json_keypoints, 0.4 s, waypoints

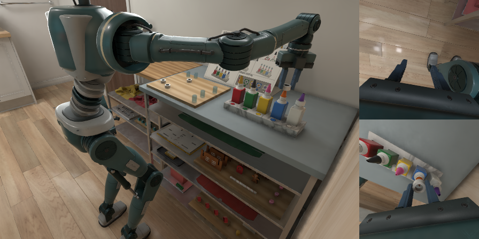R 475 -581 1024, -1 0 -100, 65 -76 -1, 30. L 144 290 462, -1 -1 -100, -1 -100 1, 61. Base. Camera -311 -790 1309, 61 59 -53, 70 -71 1
{"right": {"points": [476.4, -580.8, 1143.8, 458.5, -561.7, 1024.0, 491.4, -599.8, 1023.6]}, "left": {"points": [145.0, 290.4, 582.0, 143.2, 249.1, 462.3, 143.9, 330.5, 461.8]}, "base": [0.0, 0.0, 0.000]}

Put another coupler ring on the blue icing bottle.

{"right": {"points": [476.4, -580.9, 1115.8, 460.5, -564.0, 996.0, 489.4, -597.5, 995.6]}, "left": {"points": [143.3, 289.3, 582.3, 143.4, 248.6, 462.3, 143.3, 330.0, 462.3]}, "base": [0.1, 0.1, 0.000]}
